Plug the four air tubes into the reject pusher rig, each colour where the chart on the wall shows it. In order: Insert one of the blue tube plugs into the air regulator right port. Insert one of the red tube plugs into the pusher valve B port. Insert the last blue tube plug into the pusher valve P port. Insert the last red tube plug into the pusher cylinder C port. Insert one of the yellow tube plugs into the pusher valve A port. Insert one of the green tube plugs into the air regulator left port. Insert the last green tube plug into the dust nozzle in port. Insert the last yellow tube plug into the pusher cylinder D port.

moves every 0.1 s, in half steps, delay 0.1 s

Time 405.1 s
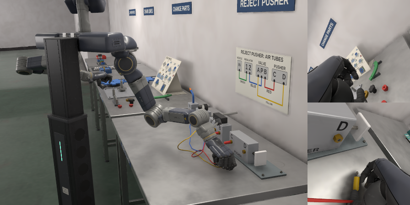C514 R568652568501600500571499430012t525526606i518563606m506543573r490540566l479539559e500614643 L422605793538579547429558461011t517471606i517435607m506457574r490460566l478461560e315558727

Rt491503501i500502502m500500501r500500501l500500501
Rt489502501i499504502r500500502
Rt488502501l500500502
Rt486503500
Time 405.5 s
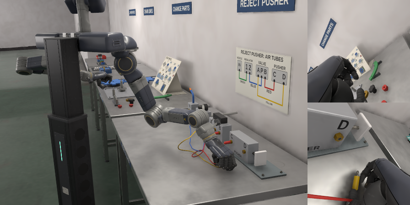C514 R568652567500600500573500432012t527527607i518564608m506543574r490540566l478539559e500614642 L422605793539579547429558461011t517471606i517435607m506457574r490460566l478461560e315558726

R486512480501498502500t485503499
R485516478t484504499
R485520478t483504499
R485520478t483504498
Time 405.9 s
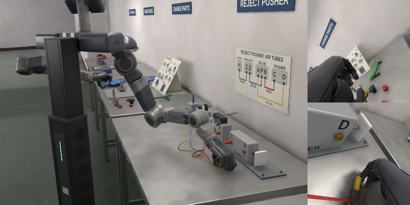C514 R568653568500600500573500432012t525527607i518565608m506543574r490540566l478539559e500615642 L422605793539579547429558461011t517471606i517435607m506457574r490460566l478461560e315558726

hold
Rt484505499
Rt484505499
Rt484505499
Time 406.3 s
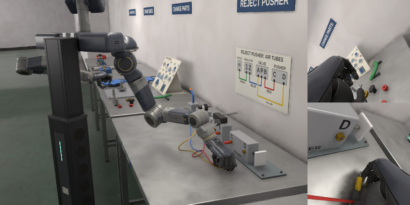C514 R568653568500600500573500432011t521528606i518565608m506543574r490540566l478539559e500615642 L422605793539579547429558461011t517471606i517435607m506457574r490460566l478461560e315558726

R483520475i500501500
R483526475
Rt485505498
Rt485505499
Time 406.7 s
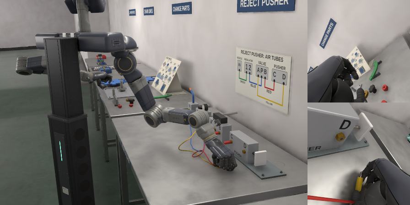C514 R568653568501600499573499432011t520528606i518565607m506543574r490540566l478539559e499615642 L422605793539579547429558461011t517471606i517435607m506457574r490460566l478461560e315558726

hold
Rt484505499i499501501
hold
R482518473
